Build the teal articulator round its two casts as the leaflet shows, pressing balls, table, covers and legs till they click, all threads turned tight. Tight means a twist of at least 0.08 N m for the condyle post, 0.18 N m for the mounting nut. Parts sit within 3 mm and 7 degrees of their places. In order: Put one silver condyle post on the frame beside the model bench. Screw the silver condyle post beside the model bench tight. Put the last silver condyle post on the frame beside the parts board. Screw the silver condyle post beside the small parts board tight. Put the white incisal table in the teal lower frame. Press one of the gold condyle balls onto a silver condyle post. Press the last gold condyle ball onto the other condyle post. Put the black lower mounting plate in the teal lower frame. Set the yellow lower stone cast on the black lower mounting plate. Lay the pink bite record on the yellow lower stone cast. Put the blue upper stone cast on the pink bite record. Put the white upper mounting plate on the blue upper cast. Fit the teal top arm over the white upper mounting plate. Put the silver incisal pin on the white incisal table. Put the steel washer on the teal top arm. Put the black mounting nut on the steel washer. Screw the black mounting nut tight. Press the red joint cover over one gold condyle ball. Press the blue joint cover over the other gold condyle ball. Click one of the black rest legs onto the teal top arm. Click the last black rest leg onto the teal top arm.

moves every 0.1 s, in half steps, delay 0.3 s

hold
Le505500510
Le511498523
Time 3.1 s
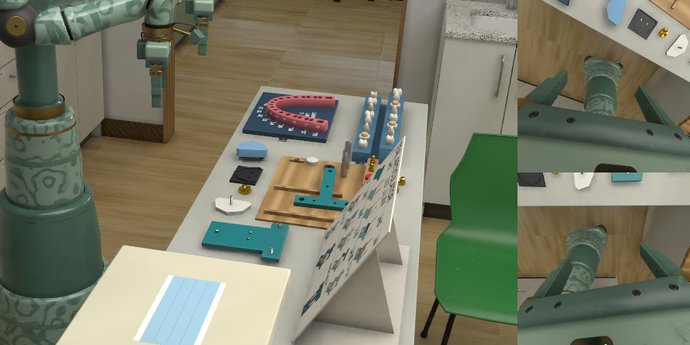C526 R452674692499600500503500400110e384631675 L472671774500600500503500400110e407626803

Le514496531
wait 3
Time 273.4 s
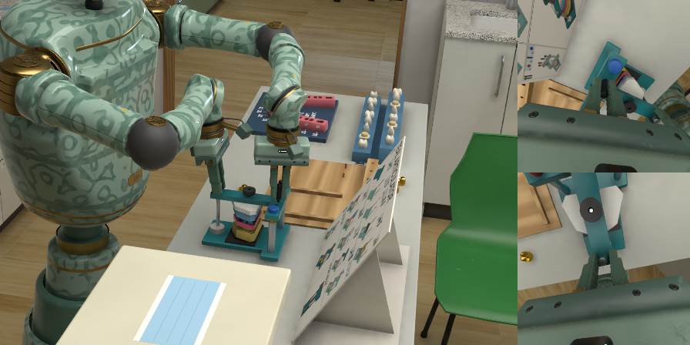C526 R487717667516599497480500402019e460659599 L519713653500600500400500495010e516650726

L497510501
L500510500
L500498500
hold
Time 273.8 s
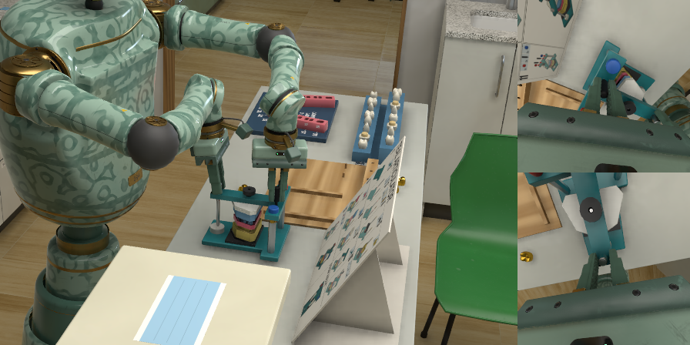C526 R487717667516599497480500402019e460659599 L518715654500600500400500495010e516651726

hold
L497500501
hold
hold
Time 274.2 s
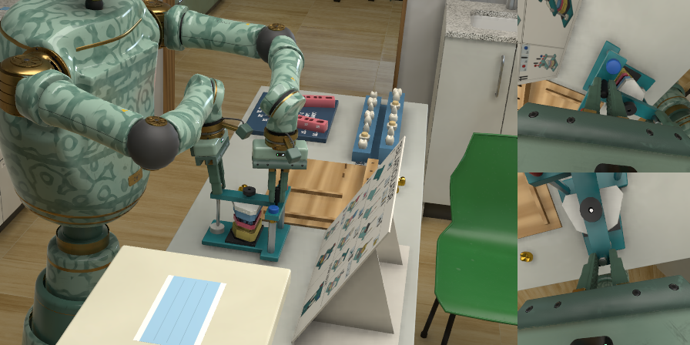C526 R487717667516599497480500402019e460659599 L519715654500600500400500495010e516651726

hold
hold
L500500500
hold
L500502500
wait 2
L499502502
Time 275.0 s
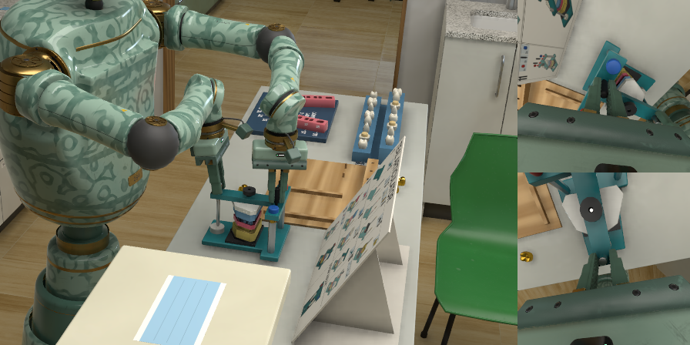C526 R487717667516599497480500402019e460659599 L519715654499600500400499495010e516652726

L499506502
L500506500
L500506500
hold
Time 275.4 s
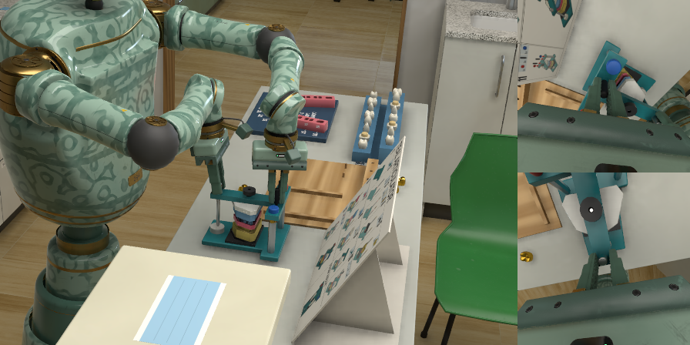C526 R487717667516599497480500402019e460659599 L519715654499600500400499495010e516652726

hold
R500504500 L500508500
R500510500 L500512500
R500514500 L499514502
R500518500 L500518500
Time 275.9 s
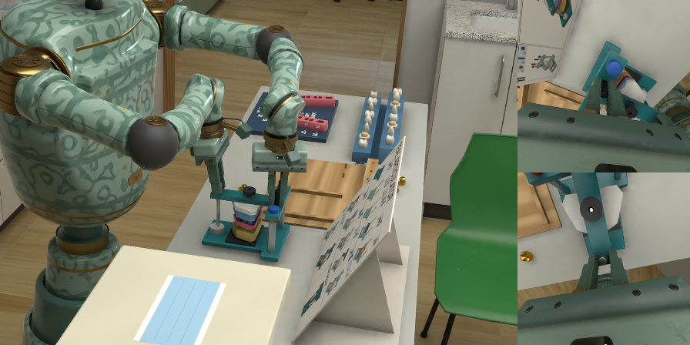C526 R487717667516599497480500402019e460659599 L519716654500600500400500495010e516653726

R500522500 L500522500
R500526500 L500526500
hold
R501526498
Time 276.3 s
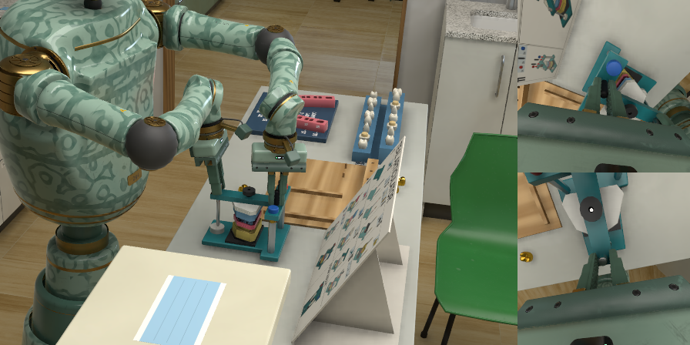C526 R487717667517598497480500402019e460659599 L518717654500600500400500495010e516653726

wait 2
R501510498 L502512501
R501498498 L502502501501500503517
R500496500 L502500501
hold
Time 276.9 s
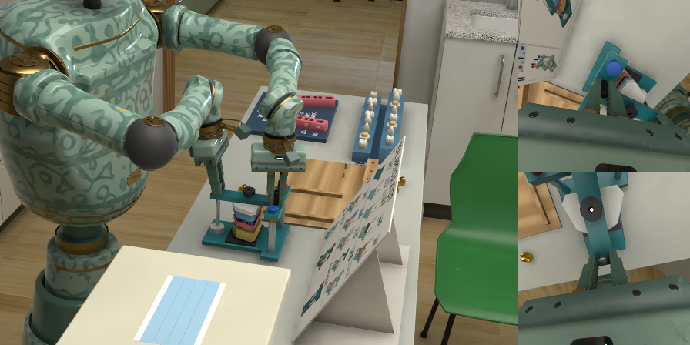C526 R487717668517598497480500402019e460659599 L518717654500600500400500495010e516653726

hold
R498498499 L497498501
hold
hold
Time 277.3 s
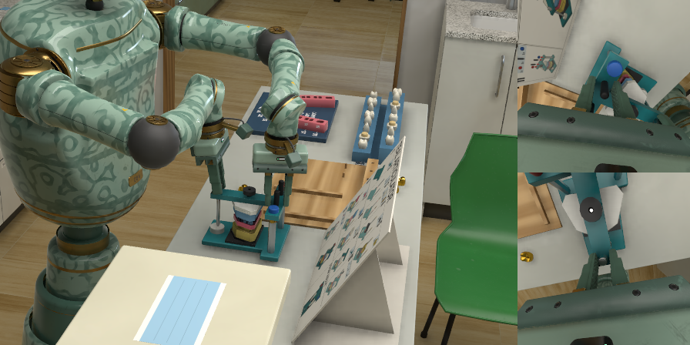C526 R487717667516599497480500402019e460658599 L519717654499600500400499495027e516653726

hold
R499476502
R498446499 L500494500
R495414490501500503500e494436487 L500466500
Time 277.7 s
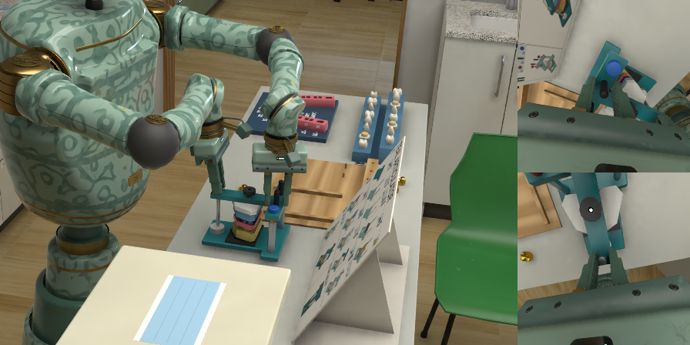C526 R487717667516599497480500402019e460658599 L518717654499600500400499495027e516653726

R488392476500500504500e483426477 L501440509
R478392449502500507500e461426456 L510450553
R471408423502500507500 L526476602
R464434401500500506500 L534494626500500500500
